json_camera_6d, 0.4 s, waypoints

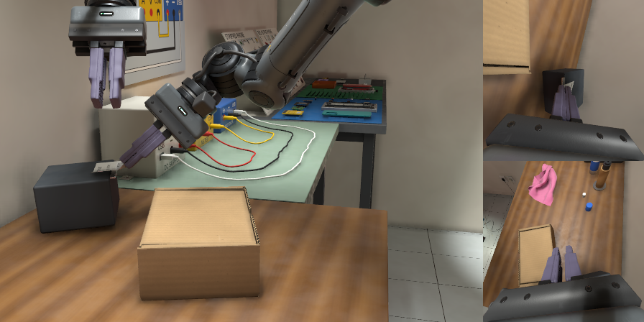R -174 -84 696, 4 93 -35, -100 2 -8, 12. L -171 -3 833, -73 68 -11, -67 -74 -10, 0. Base. Camera 312, 0 -97 -26
{"right": {"position": [-0.174, -0.084, 0.696], "rotation": [0.065, -0.357, -0.932, -0.997, 0.018, -0.077], "gripper": 0.012}, "left": {"position": [-0.171, -0.003, 0.833], "rotation": [0.152, -0.003, -0.988, -0.669, -0.737, -0.101], "gripper": 0.000}, "base": [0.000, 0.000, 0.000]}

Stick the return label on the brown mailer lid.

{"right": {"position": [-0.172, -0.084, 0.697], "rotation": [0.065, -0.357, -0.932, -0.997, 0.019, -0.077], "gripper": 0.012}, "left": {"position": [-0.164, -0.035, 0.827], "rotation": [0.162, 0.040, -0.986, -0.660, -0.739, -0.138], "gripper": 0.000}, "base": [0.000, 0.000, 0.000]}
